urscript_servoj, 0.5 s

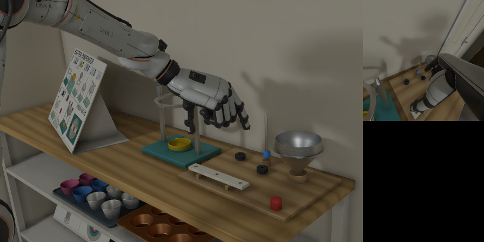R joints -39 15 103 -69 53 102, 642 316 139, 27 21 -94, 80 -59 10, 84, tips 21 -5 177, 21 139 178, 9 62 105, -14 57 94, -30 56 85. Torso joints 490. Camera 171 -675 539, 33 88 -33, 92 -37 -8
servoj([-0.6851, 0.2576, 1.7999, -1.2005, 0.9322, 1.7715])
rq_move(97)
set_thumb([0.021, -0.005, 0.177])
set_index([0.021, 0.139, 0.178])
set_middle([0.009, 0.062, 0.105])
set_ring([-0.014, 0.057, 0.094])
set_little([-0.030, 0.056, 0.085])
set_torso([0.490])

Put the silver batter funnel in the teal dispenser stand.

servoj([-0.4287, 0.3437, 1.5689, -0.8435, 0.8259, 0.9738])
